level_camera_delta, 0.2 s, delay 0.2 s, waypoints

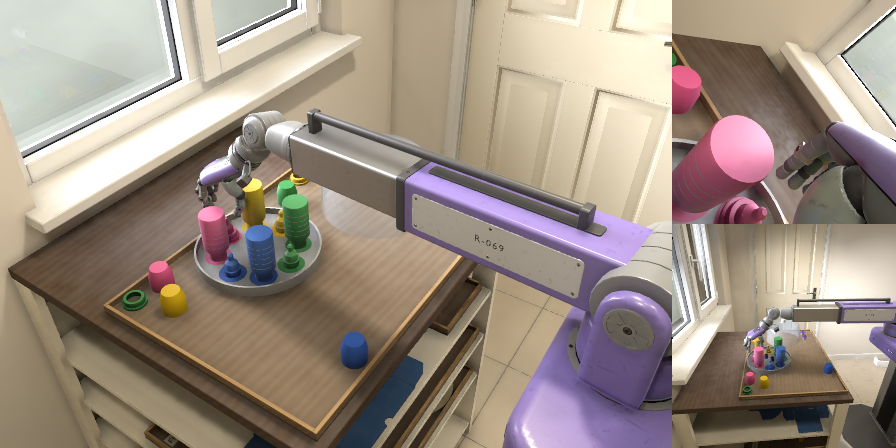R -253 759 1054, 0 100 10, -96 -2 27, 49, tips 15 16 122, 21 80 123, 4 79 124, -13 79 119, -28 81 107. Base. Camera 856, -2 61 79, 100 3 0

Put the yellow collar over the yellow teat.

R508445513500509500501t500499500i500501500m500499500r500501500l500501500 B500500500
